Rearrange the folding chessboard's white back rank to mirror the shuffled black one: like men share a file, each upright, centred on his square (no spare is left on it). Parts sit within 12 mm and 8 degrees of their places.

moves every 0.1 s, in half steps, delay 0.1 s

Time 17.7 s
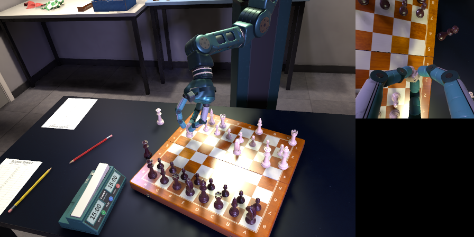C537 R497633418463590478443497582014t500486652i513508652m486508652e560582487

R568450512512494483500
R586476517513492481500
R596492521513492481500
R598498520513492481500
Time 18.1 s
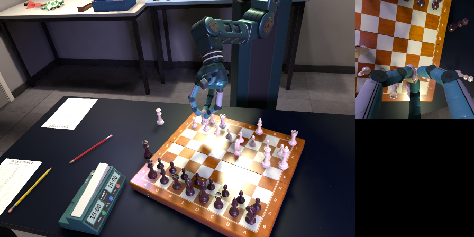C537 R514625421476596485438497579013t500486652i513507652m486508652e565584487

R595508519513494481500
R586516517513494481500
R561528513510494484500
R534534506507496488500
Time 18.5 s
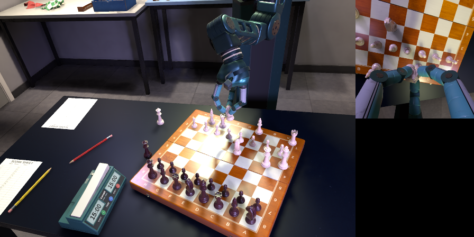C537 R532627425488599492435499576013t500486652i513507652m486508652e571587489

R514526502
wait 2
R500500500
R500502500
R498512496501500511500
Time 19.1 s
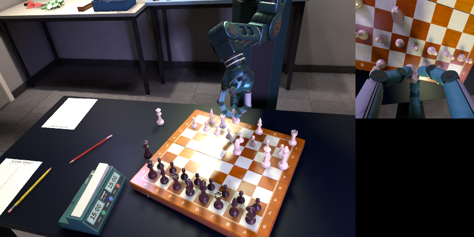C537 R534631425491599493434499575013t500486652i513507652m486508652e571587490

R498522496501500521500
R503528496501500526500
R505526497501498526500t500502499
R504520498500498518500t500501500i499500500m501500500
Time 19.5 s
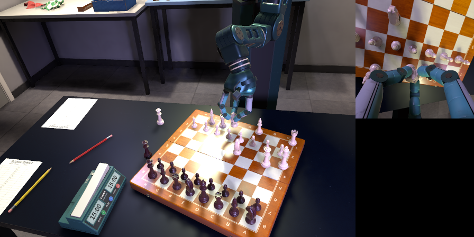C537 R533635424478597494435489575013t500486652i513507652m486508652e576589492

R502514499499500507500t500499500i501500500m499500500
R500508500t500498500i501501500m499501500
R500506500t500498500i502501500m498501500
Rt500497500i503502500m498501500
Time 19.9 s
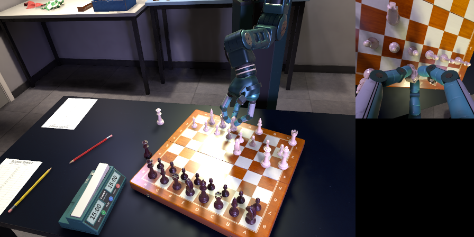C537 R533638424472596494435486575016t500484652i513508652m485509652e578589493

Rt500494500i506503500m495503500
Rt500492500i507504500m494503500
hold
hold
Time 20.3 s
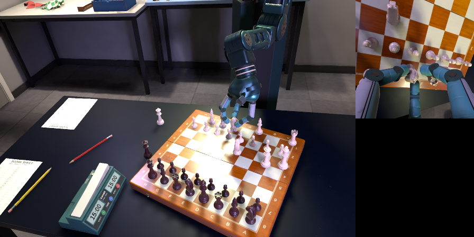C537 R533638424472596494435486575029t500477652i519511652m480511652e578589493

R502480499
R509460500498498501500
R532448498489494501500t500504499i497498499m504498499
R560454496479490499500t500501500i499500500m501500500
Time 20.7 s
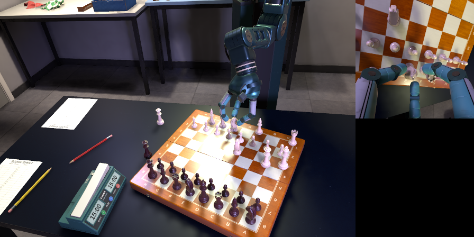C537 R535633424472596493435487575033t500475652i521512652m479512652e579590494

R580470495475486499500t500502499i498499499m503498499
R588488494473486499500t500499501i501500501m499501501
R574504494478488500500
R552510493484492499500
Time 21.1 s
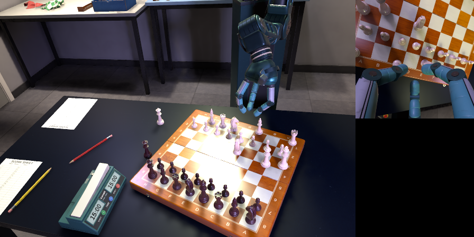C537 R551628422474593474428500570030t500477652i520512652m480511652e588593504

R526508494
hold
hold
R500500500
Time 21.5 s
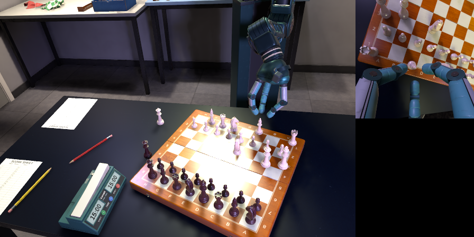C537 R556629421475592468426503568031t500476653i521512652m480512653e589593507

R500502500
R498516496
R494532492
R493538490
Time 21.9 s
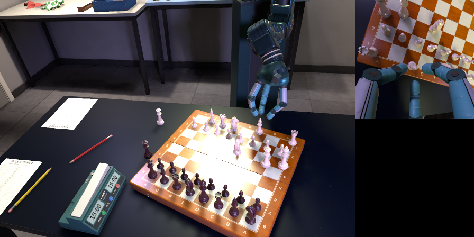C537 R555632420475592469426503568031t500476653i521512652m480512653e589593506

R494532492t500504500i498499500m503498500
R495522494t500509500i493496500m508496500
R496514497t500512500i490494500m511494500
R497508499t500506500i490495500m505497500
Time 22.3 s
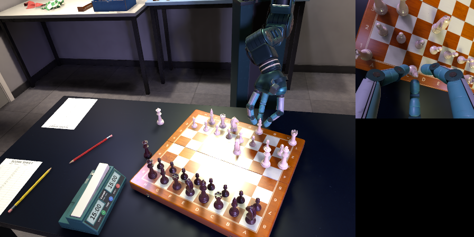C537 R554637419475592469426503568021t500482653i517510653m484509653e589593506

R500504500t500505500i495497500m505497500
Rt500503499i498499499m503498499
Rt500505497i497498497m505497497
hold
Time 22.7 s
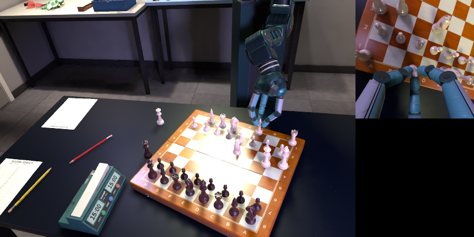C537 R554638419475592469426503568009t500488653i512507653m489506653e589593506

Rt500503498
Rm501499499
Ri496497498
hold
hold
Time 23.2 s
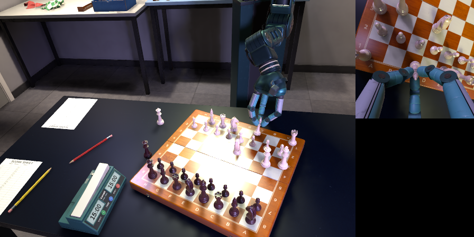C537 R554638419475592469426503568006t500489652i511507652m491505651e589593506

R502480495i497497498m500500501
R506464488501498497500
R511462477511498490500
R515476471523496483500
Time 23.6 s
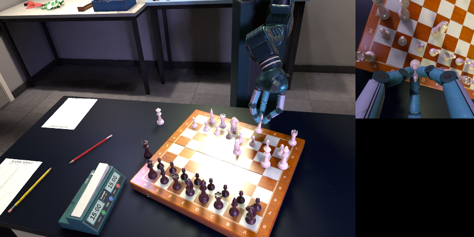C537 R556632417478593471426504567007t500489652i511506651m490506652e587593502

R517484465528496480500
R518490463530494479500
R519494465528494480500
R516496468525496482500
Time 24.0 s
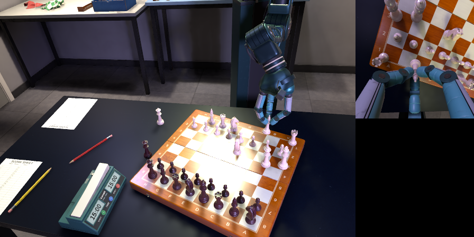C537 R559630410492599490424501565007t500489652i511506651m490506652e579587485

R511498481516498488500
hold
R502500499i497497499m502499499
Ri497497499
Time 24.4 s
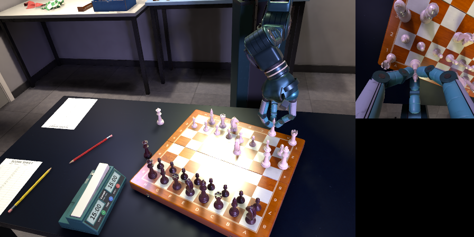C537 R561630408498600497423500564006t500489652i511506652m490506652e577584479

R500502500500500500500i497497499
R500516500506500495500i498497498
R499528498512500492500i498497498
R499532498511500495500i498497498
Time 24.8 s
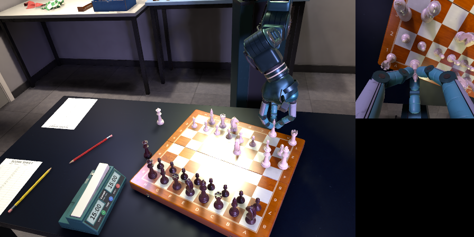C537 R561633408501600501423500564006t500489652i511506652m490506652e576583477

R499526498i498498499m501500500
R503518501t500501500i499499500
R501510502t500499500i501500500m499500500
R501506502t500498500i501501500m499501500
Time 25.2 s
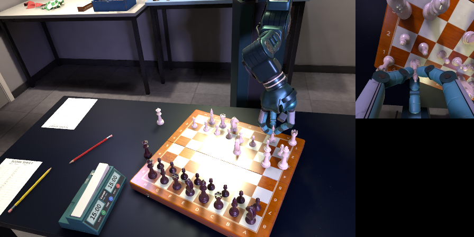C537 R561637408501600503423499564007t500489652i511507652m490506652e576583477

R500504500t500498500i502501500m498501500
Rt500497500i502501500m497502500
Rt500492500i506504500m493504500
R500500500
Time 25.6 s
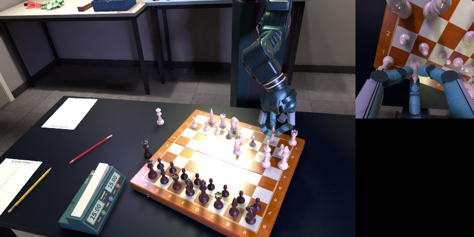C537 R561638408501600503423499564015t500484652i514508652m487508652e576583477

Rm495503500
R500498500t500498501i502501501
R502480499
R504464500497500499500t500496500i503502500m497502500
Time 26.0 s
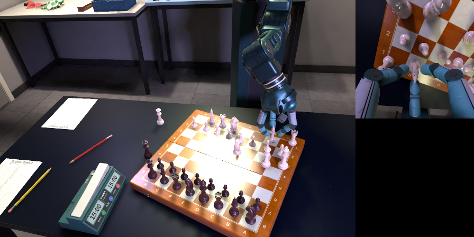C537 R561636408501600503423499564026t500479653i519511653m482510652e576583477

R513460500487504502500t500495500i504502500m495503500
R523468502475510503500i504502500
R535478503469512504500
R538486502466512503500t500499500
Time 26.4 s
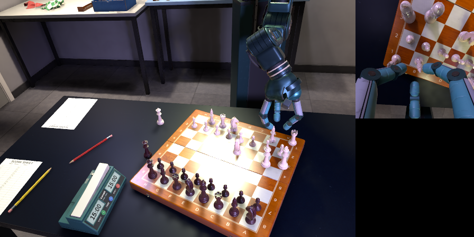C537 R565630407499599488427507568035t500474653i522513653m477513652e580587485

R540496501468512502500
R540502501468512502500
R539506499469512504500
R534508497471510505500
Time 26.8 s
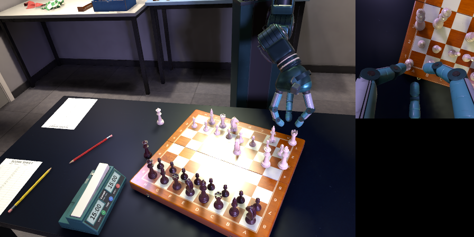C537 R574629407495594467432522570036t500474652i523513653m477513652e588592499

R521506499481506502500
hold
hold
hold
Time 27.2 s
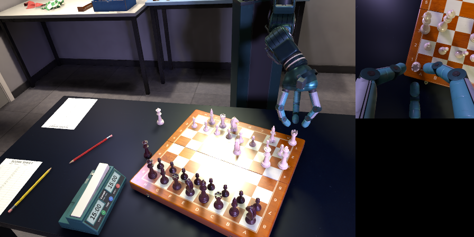C537 R576630406493591459434527570036t500474652i523513653m477513652e590593504

hold
R498516496
R498530490
R497534488
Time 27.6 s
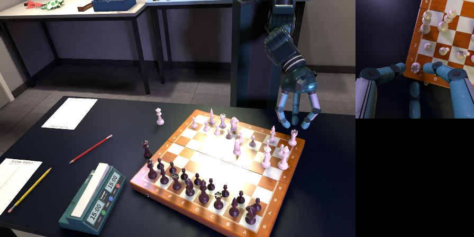C537 R576633405493591459434527570036t500474652i523513653m477513652e590593503

R498528490t500503500i497498500m502499500
R499520494t500508500i493496500m507496500
R500512496t500512500i490494500m510494500
R501506497t500503500i498499500m505497500
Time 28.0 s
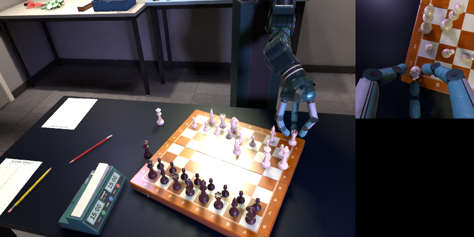C537 R576637404494591459434527570023t500481653i517510653m482510653e590593502

Rt500504499i494497498m505497498
Rt500504499i494497498m504498498
Rt500504499
hold
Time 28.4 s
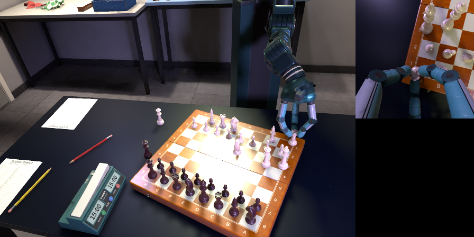C537 R576638404493591459434527570016t500484652i514508652m485508652e590593502

hold
hold
R500480500
R498456501
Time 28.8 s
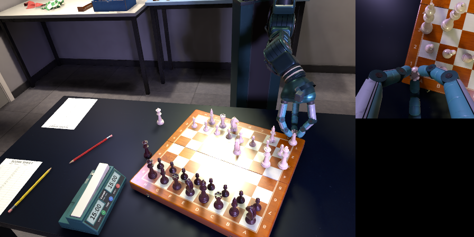C537 R576636404494591459434527570016t500484652i514508653m485508652e590593502

R497428499506506499500
R492416502512510497500
R468428511514512496500
R439452525514512498500
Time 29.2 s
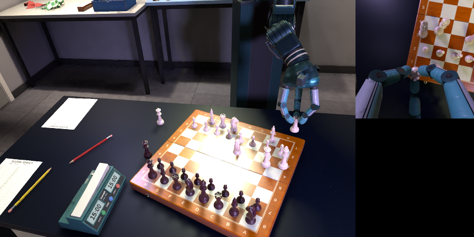C537 R573622405493593465438524575016t500484652i514508653m485508652e588592498

R418476532516512497500
R412494535515512495500
R423524530514510496500
R440546524514510498500
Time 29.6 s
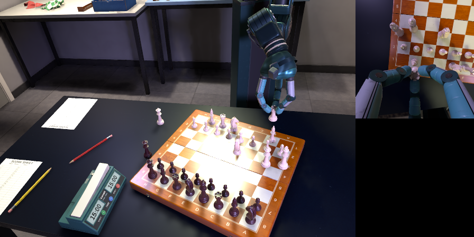C537 R556620412494597475445518582016t500484652i514508653m485508652e582591494

R468554513513508498500
R488548503509508500500
R500530500
hold
